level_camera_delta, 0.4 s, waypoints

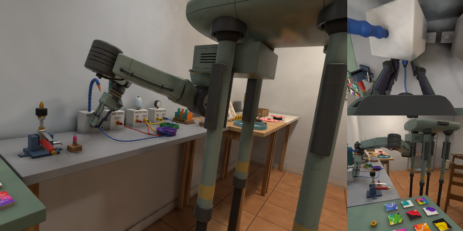R -342 205 933, -41 88 -25, 55 46 70, 29. Base. Camera 259, 1 14 99, 100 -9 0

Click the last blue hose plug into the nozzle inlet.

R540451493500500500531 B500500500
